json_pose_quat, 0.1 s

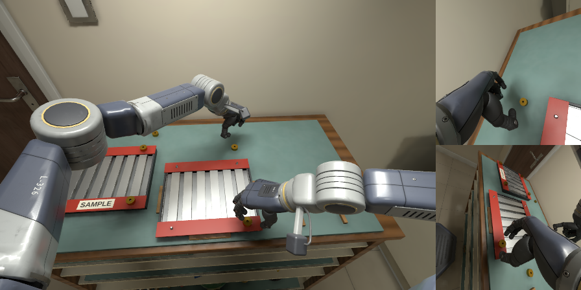R 332 -108 960, 0 0 -100, 57 82 -1, 38, tips 15 20 125, 24 73 125, 7 73 125, -10 40 66, -21 39 59. L 647 -104 959, -1 0 -100, -71 70 0, 33, tips 16 -13 109, 15 -80 110, 6 -44 74, -10 -40 66, -21 -39 60. Base. Camera 114 -4 1455, 69 -6 -72, -8 -100 0
{"right": {"position": [0.332, -0.108, 0.960], "rotation": [0.001, -0.301, -0.954, 0.003], "gripper": 0.038, "thumb": [0.015, 0.020, 0.125], "index": [0.024, 0.073, 0.125], "middle": [0.007, 0.073, 0.125], "ring": [-0.010, 0.040, 0.066], "little": [-0.021, 0.039, 0.059]}, "left": {"position": [0.647, -0.104, 0.959], "rotation": [0.003, 0.385, -0.923, -0.001], "gripper": 0.033, "thumb": [0.016, -0.013, 0.109], "index": [0.015, -0.080, 0.110], "middle": [0.006, -0.044, 0.074], "ring": [-0.010, -0.040, 0.066], "little": [-0.021, -0.039, 0.060]}, "base": [0.000, 0.000, 0.000]}

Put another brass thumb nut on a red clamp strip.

{"right": {"position": [0.332, -0.109, 0.959], "rotation": [0.002, -0.301, -0.954, 0.002], "gripper": 0.037, "middle": [0.007, 0.074, 0.125], "ring": [-0.010, 0.040, 0.065]}, "left": {"position": [0.647, -0.105, 0.959], "gripper": 0.034, "index": [0.016, -0.080, 0.110], "little": [-0.022, -0.039, 0.060]}, "base": [0.001, 0.006, -0.018]}
